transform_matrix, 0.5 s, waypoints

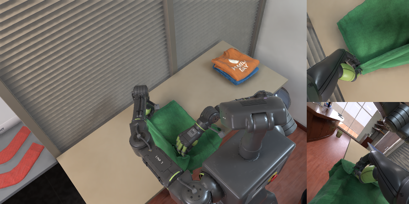R 298 40 62, 0 39 -92, 9 92 39, 0, tips 16 46 122, 21 58 125, 4 55 124, -13 52 122, -27 54 110. L 594 55 40, 0 53 -84, -13 84 53, 0, tips 17 -44 122, 22 -59 125, 4 -58 125, -13 -53 122, -28 -56 109. Base. Camera -174 439 1290, 52 -31 -79, -63 -77 -12
right matrix: -0.996 0.088 -0.004 0.298 0.080 0.917 0.391 0.040 0.038 0.389 -0.920 0.062; gripper: 0.000; thumb: 0.016 0.046 0.122; index: 0.021 0.058 0.125; middle: 0.004 0.055 0.124; ring: -0.013 0.052 0.122; little: -0.027 0.054 0.110
left matrix: -0.992 -0.128 0.003 0.594 -0.107 0.838 0.535 0.055 -0.071 0.530 -0.845 0.040; gripper: 0.000; thumb: 0.017 -0.044 0.122; index: 0.022 -0.059 0.125; middle: 0.004 -0.058 0.125; ring: -0.013 -0.053 0.122; little: -0.028 -0.056 0.109
base: 0.000 0.000 0.000

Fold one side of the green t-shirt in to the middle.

right matrix: -0.996 0.090 -0.008 0.298 0.079 0.902 0.424 0.022 0.046 0.421 -0.906 0.045; thumb: 0.019 0.065 0.111; index: 0.020 0.041 0.118; middle: 0.004 0.049 0.121; little: -0.027 0.055 0.109
left matrix: -0.992 -0.126 0.003 0.594 -0.102 0.810 0.577 0.048 -0.075 0.572 -0.817 0.034; thumb: 0.019 -0.066 0.111; index: 0.020 -0.043 0.119; middle: 0.004 -0.052 0.122
